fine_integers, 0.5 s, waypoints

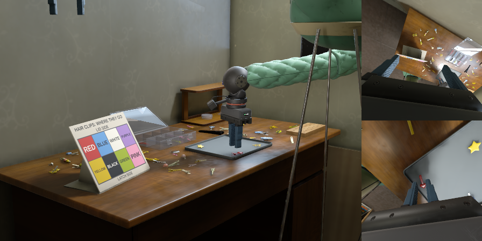R 450 -333 44, 0 0 -100, 83 -56 0, 21. L 850 -6 470, 0 0 -100, 0 -100 0, 110. Base. Camera -112 1153 450, 45 -87 -20, -89 -46 0
44969,-33299,4423,27722,14690,29,2108,84979,-643,46987,-31393,-6,36,11000,0,0,0

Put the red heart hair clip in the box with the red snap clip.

44909,-33432,1601,27727,14768,12,2108,84942,-639,47025,-31401,-6,40,11000,2,0,3
